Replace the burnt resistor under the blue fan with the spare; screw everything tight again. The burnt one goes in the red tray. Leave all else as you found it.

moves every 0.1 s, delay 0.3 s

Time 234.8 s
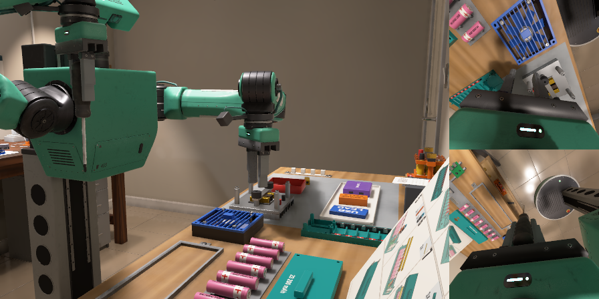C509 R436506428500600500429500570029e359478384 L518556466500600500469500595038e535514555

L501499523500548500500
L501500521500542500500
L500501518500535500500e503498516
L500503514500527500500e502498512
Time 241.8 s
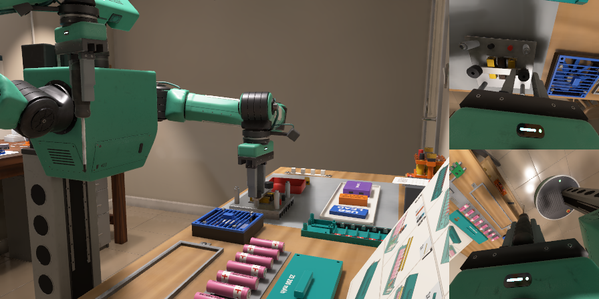C509 R436506428500600500429500570029e359478384 L519567483500600500441500419035e538524574

L499499501500560500500e501493501
L499499501500559500500
L500499501500559499500
L500499501499560499500
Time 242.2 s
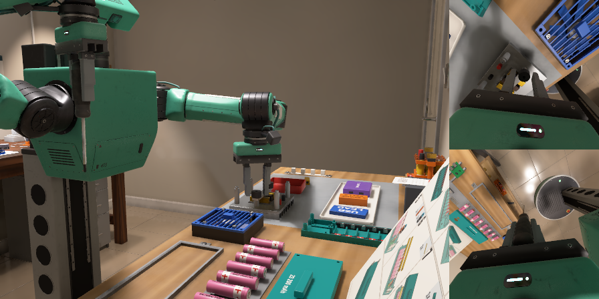C509 R436506428500600500429500570029e359478384 L519567483500600500400500507035e539521574

L500499502499560500500
L499499502500559500500e500497499
L499499501500559500500
L499499501500559500500
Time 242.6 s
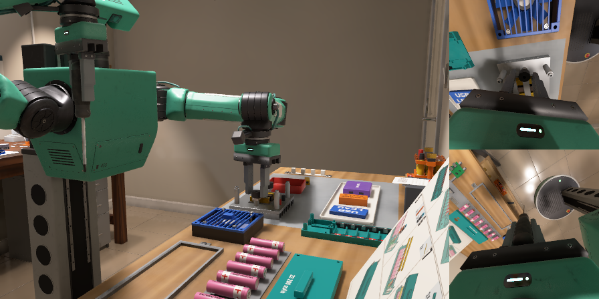C509 R436506428500600500429500570029e359478384 L519567483500600500443500582035e539520574

L500499501500560500500e500497499
L500499501499560500500
L499499501499559500500
L499500502500559499500e500497499
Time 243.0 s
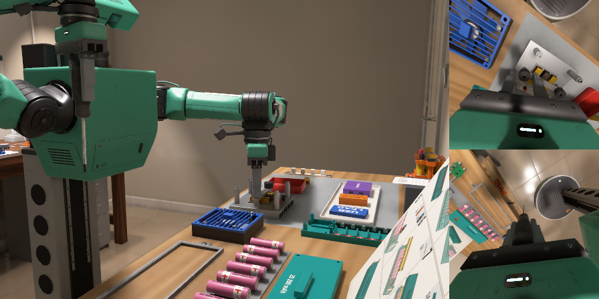C509 R436506428500600500429500570029e359478384 L519567483500600501529500596035e539519574

L500499501500555499500
L500499501500535500500
L499499501500512500465
hold
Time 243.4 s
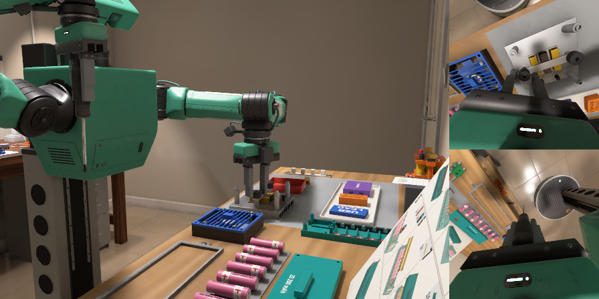C509 R436506428500600500429500570029e359478384 L519567483500600500593500538035e539517574

hold
hold
L500499502499496500500
L500499502499475500500
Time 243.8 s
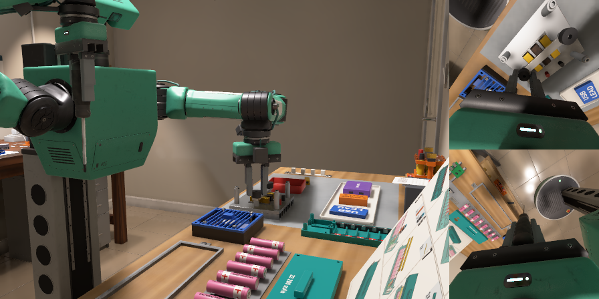C509 R436506428500600500429500570029e359478384 L519567483500600501598500518024e539517574

L500499502500453501500e500501499
L500499502500442501500
L499499501500441500500
L499499501500441500500
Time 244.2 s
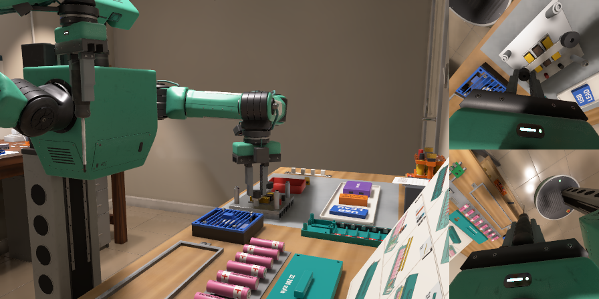C509 R436506428500600500429500570029e359478384 L519567483500600500594500533024e539518574

L499499501500440500500e500502500
L499499501500440500500
L499499501499441500500
L499499501499441500500e500502501
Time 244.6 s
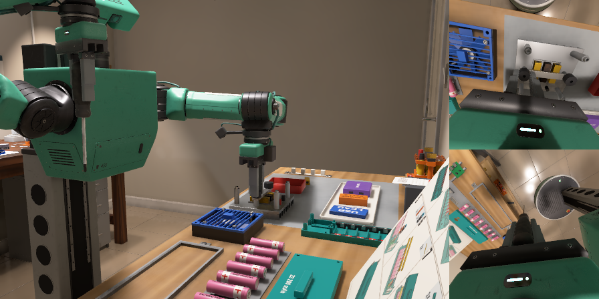C509 R436506428500600500429500570029e359478384 L519567483500600500534499594024e539519574

L499499501499441500500
L499499500499441500500
L499499500499440500500
L500499500499440500500e500502500
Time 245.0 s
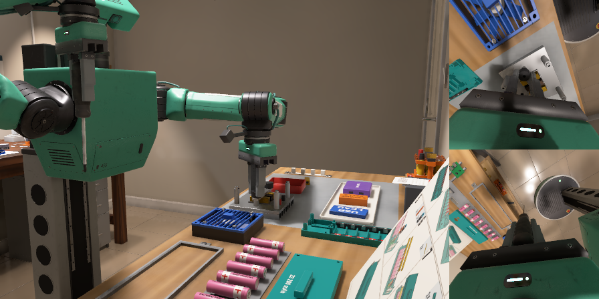C509 R436506428500600500429500570029e359478384 L519567484500600501439500579024e539520574

L500499500499441500500
L500499500500441500500
L500499501500441500500
L500499501499441500500
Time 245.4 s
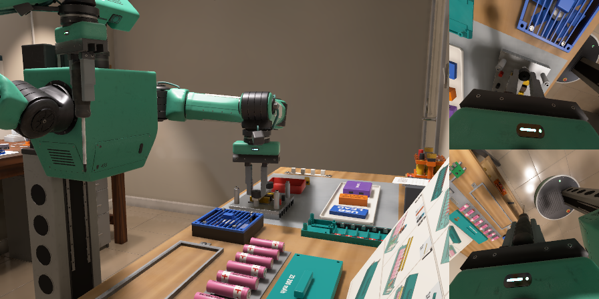C509 R436506428500600500429500570029e359479384 L519567484500600500401500512024e539521574

L500499501500440500500e499504499
L500499501500440500500
L500499501500441500500
L500499502500441500500e500504501
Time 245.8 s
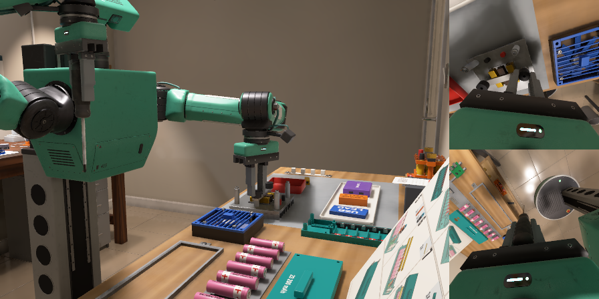C509 R436506428500600500429500570029e359478384 L519567483500600500436500423024e538524574

L500499502500441500500
L500499502500441500500
L500499502500444500512
L500499502500465500500
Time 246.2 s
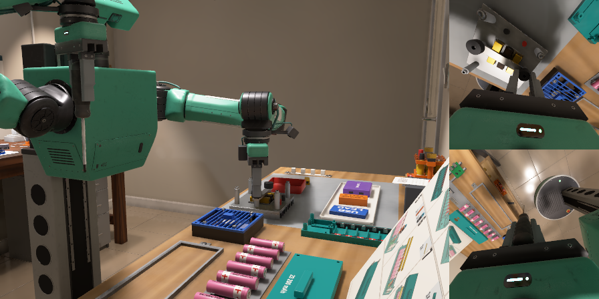C509 R436506428500600500429500570029e359478384 L519566483500600500510500400024e538525573

L500499502500488500500
hold
hold
hold
